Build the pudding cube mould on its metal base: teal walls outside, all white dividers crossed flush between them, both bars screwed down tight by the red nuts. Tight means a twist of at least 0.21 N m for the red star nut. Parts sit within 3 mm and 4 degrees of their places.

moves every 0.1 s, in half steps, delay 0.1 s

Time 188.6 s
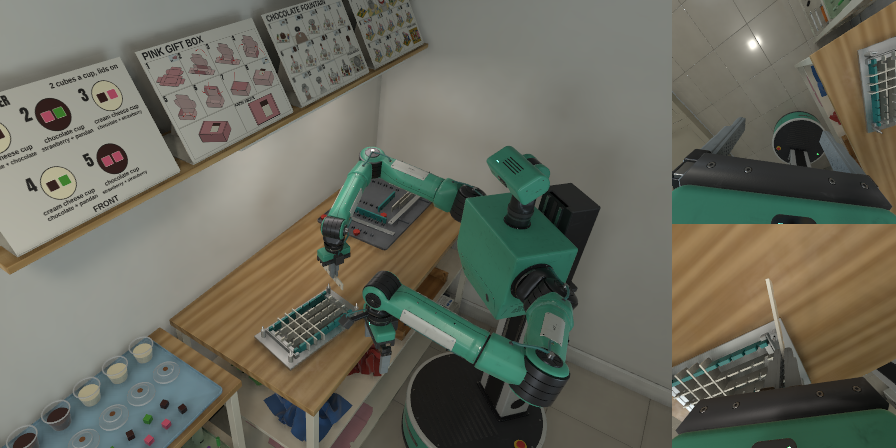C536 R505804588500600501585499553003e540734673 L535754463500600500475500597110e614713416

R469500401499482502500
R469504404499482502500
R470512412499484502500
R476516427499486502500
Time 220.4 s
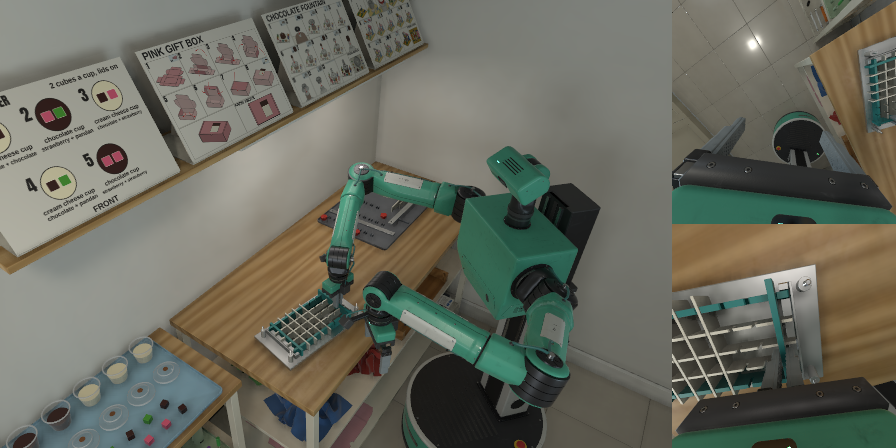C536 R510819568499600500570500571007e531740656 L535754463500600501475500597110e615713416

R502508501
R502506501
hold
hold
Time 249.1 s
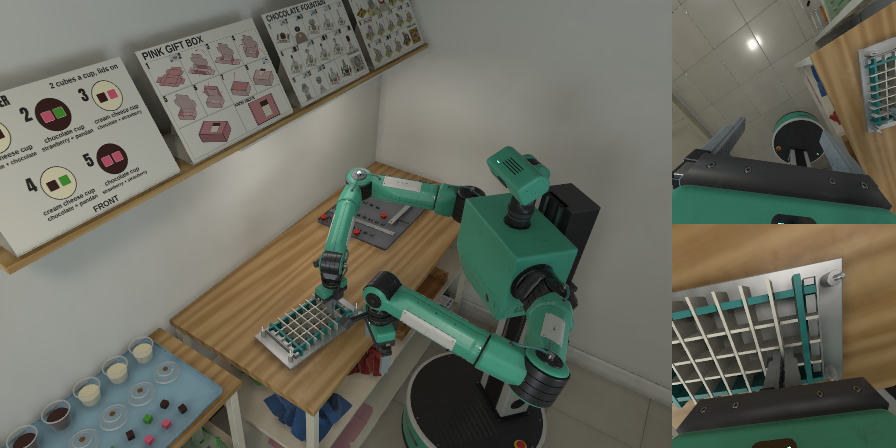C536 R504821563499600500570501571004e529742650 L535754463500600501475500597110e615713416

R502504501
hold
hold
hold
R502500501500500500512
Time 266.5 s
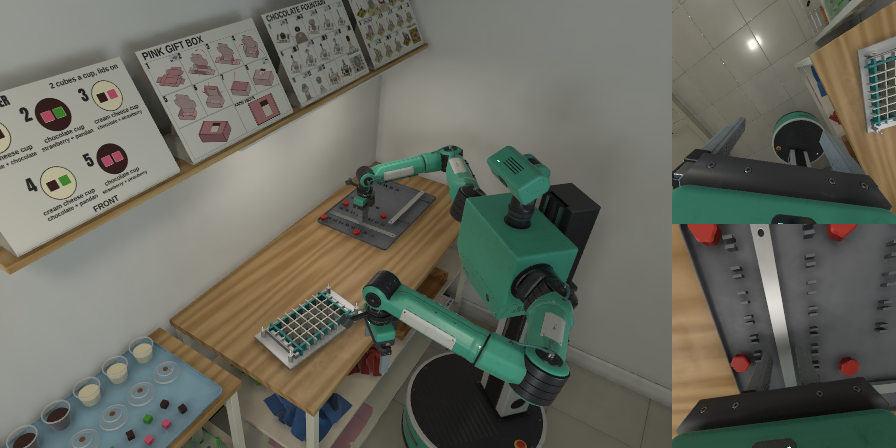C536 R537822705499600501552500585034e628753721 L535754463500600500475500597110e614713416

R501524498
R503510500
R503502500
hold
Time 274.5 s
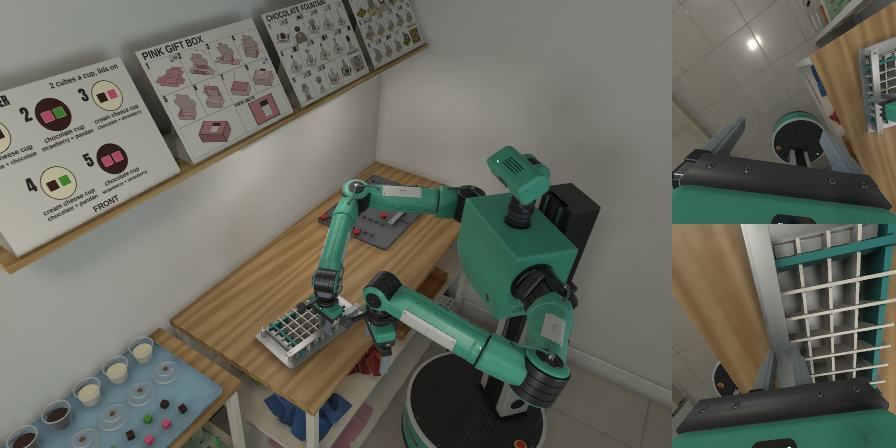C536 R500818539499600500429499571022e525741626 L535754463500600501475500597110e615713416

R502500501500498500511
hold
hold
hold
R503484505500502500500
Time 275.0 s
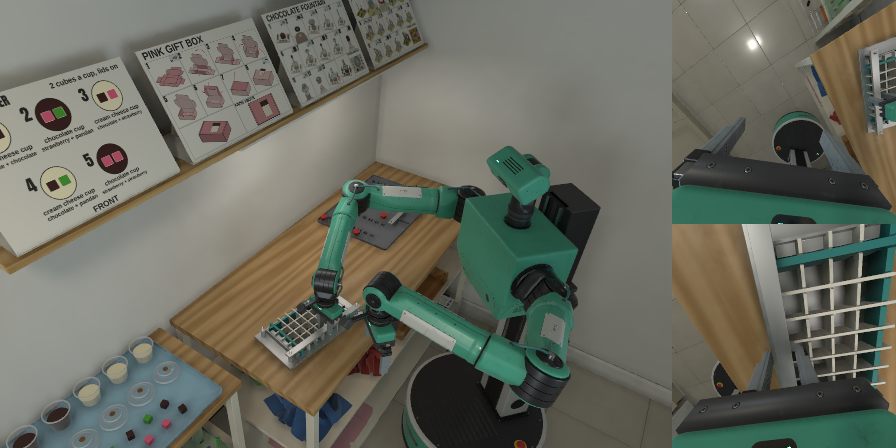C536 R500818539499600500428499570033e525741626 L535754462500600501475500597110e615713416

R505458509500506500500
R513444528497514500500
R528450558500524500500
R538464581500532500500
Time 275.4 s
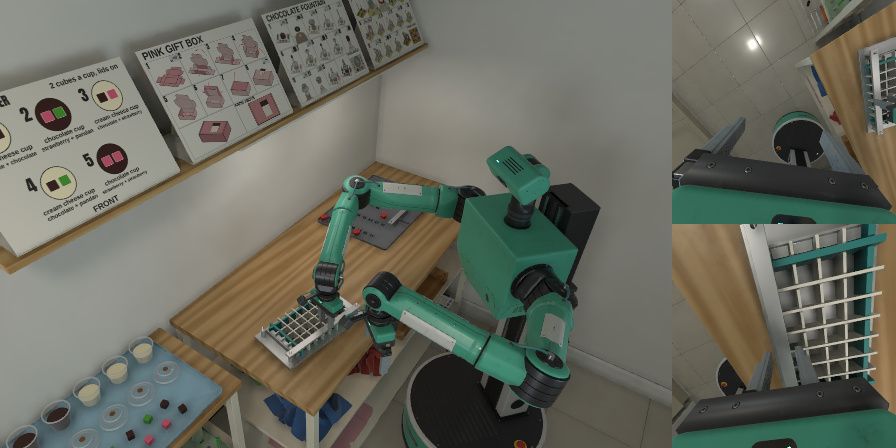C536 R501811541499600499432500574033e526737631 L535754462500600501475499597110e615713416

R543480588500536500500
R543492590501538498500
R545498592500538497500e528492586
R546500590500538497500e532492585
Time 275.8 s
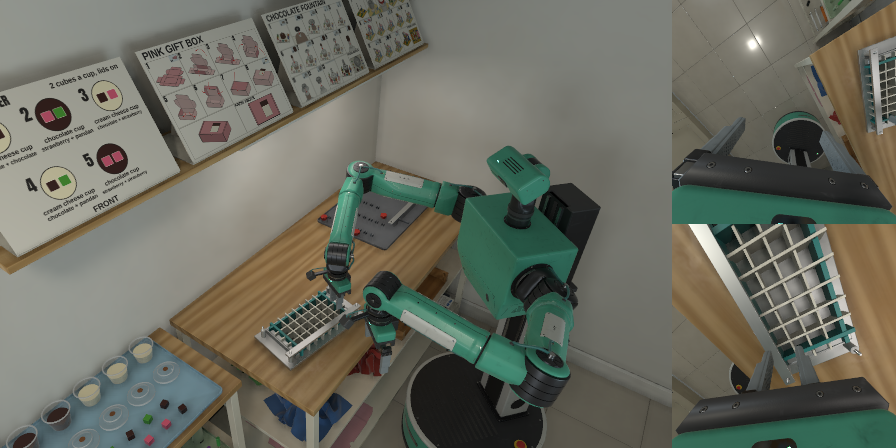C536 R510806560498600500454499589033e530733649 L535754463500600501475500597110e615713416

R544498589501538498500
R543498588501538498500
R543500588501538498500
R543500588501536498500
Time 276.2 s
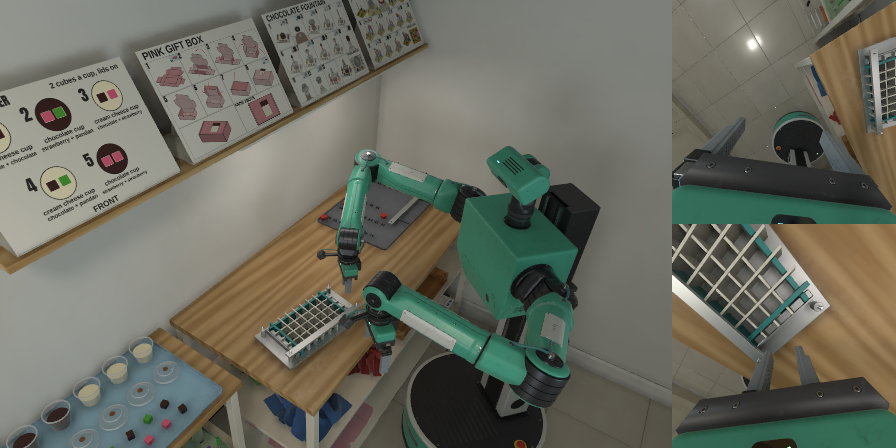C536 R519806579499600500482500598033e538732669 L535754463500600501475500597110e615713416

R544500589501536498500
R544498589500538500500
R544498586500538500500
R542498585501536498500e572510570
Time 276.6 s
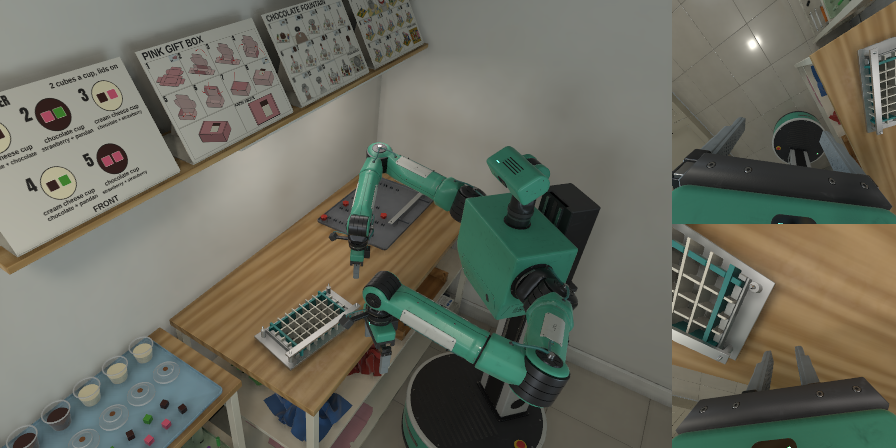C536 R528806599499600500510500599033e551735688 L535754463500600501475500597110e614713416

R541498586501536498500e580510569
R543498588501538498500
R544498586500538500500
R544500586500536500500
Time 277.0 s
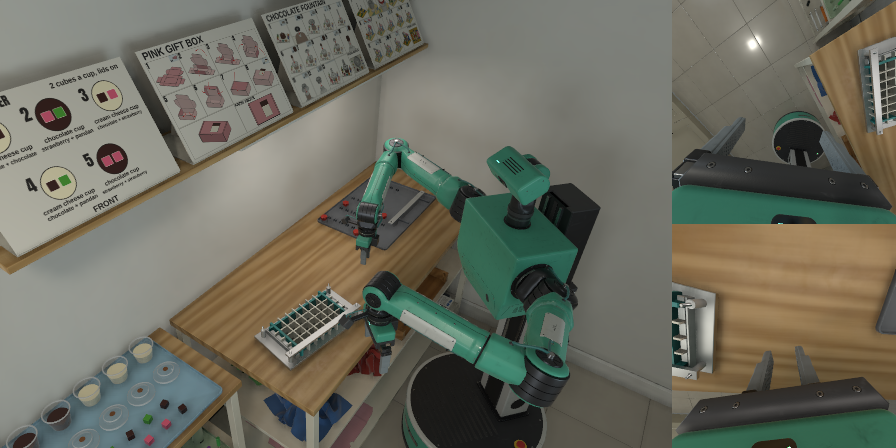C536 R536806619499600500538500592033e570738705 L535754463500600501475500597110e614713416

R544498586501536498500
R541498586501538498500
R541498586503538500500
R542500585503536500500
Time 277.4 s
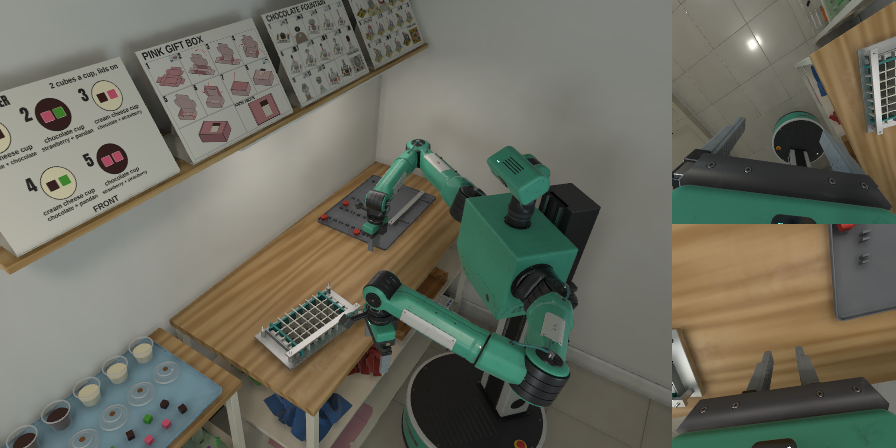C536 R545806638499600500563501578033e595745717 L535754463500600501475500597110e614713416

R542500585500536500500e618538515
R542498585500536500500
R542498585500536500500
R541498586501538498500
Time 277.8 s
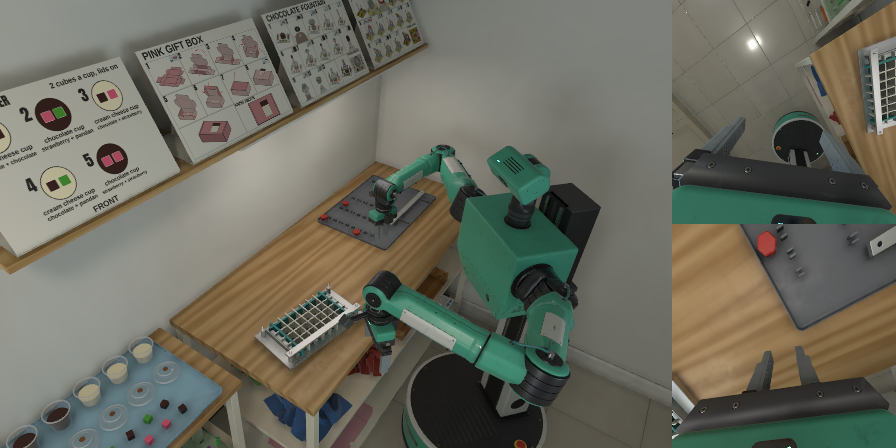C536 R554806658499600500582501557033e623753721 L535754463500600501475500597110e614713416

R540498585503536500500e598526486
R541498586502536501500e596526479
R541500586500538500500e586522476
R541500586501538498500e573514476
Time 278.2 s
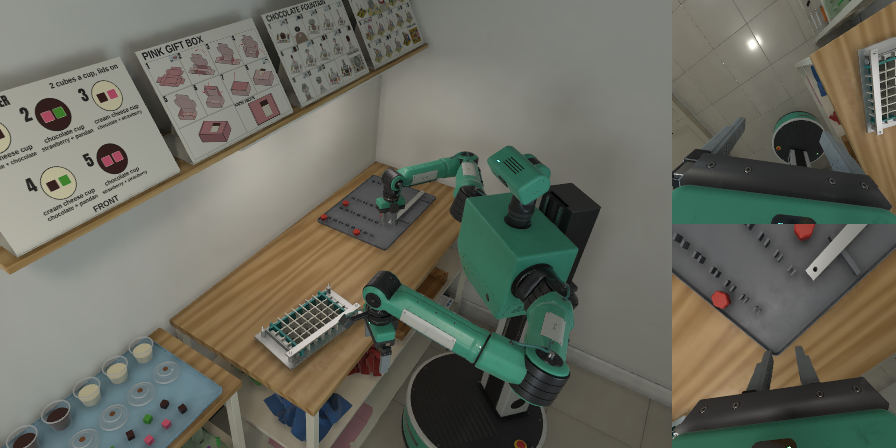C536 R563806677499600500595501532033e647759718 L535754463501600501475500597110e614713416

R541498586503538500500e568508475
R541498586502536501500
R542500585500536500500e557476479
R543500588501538498500
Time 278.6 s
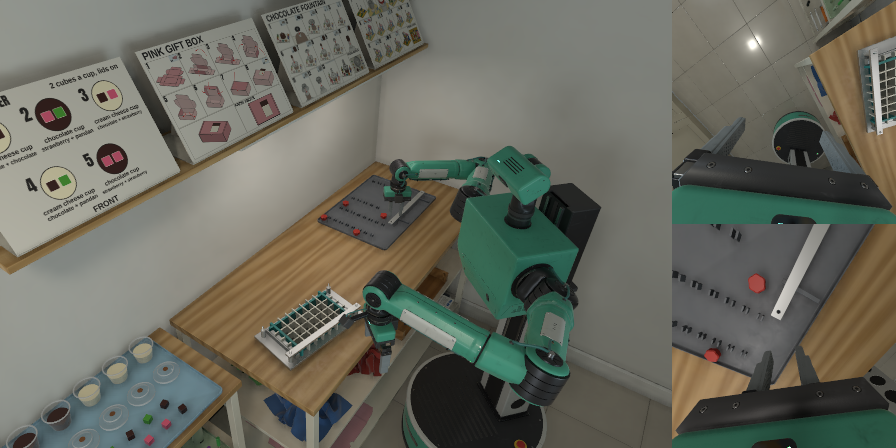C536 R572806697499600501600501503033e663762713 L535754463500600500475500597110e614713416

R541498586503536500500
R543498588502538501500e537502479
R543498588502538501500e527504483
R541500584501534498500e523502487
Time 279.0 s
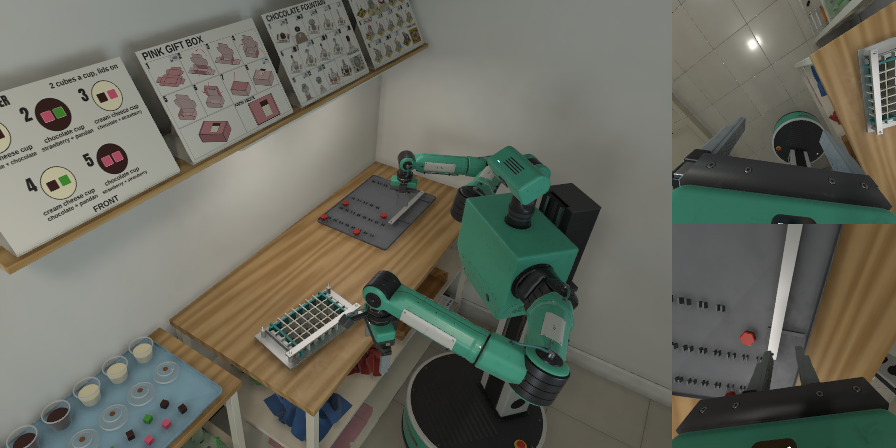C536 R581806716500600501597500474033e674758708 L535754463500600500475500597110e614713416

R537502578501532498500e515502491
R532504566503530500500e511502493
R524506550502522501500e507504495
R518506535500516500500
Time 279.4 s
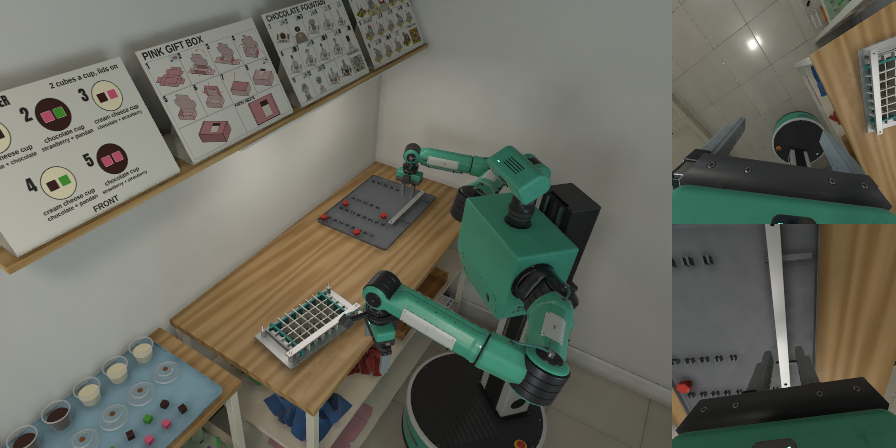C536 R589807733500600501587500451033e678759706 L535754463500600500475500597110e614713416

R511504519
R507502508503504500500
hold
R503498500500500500500
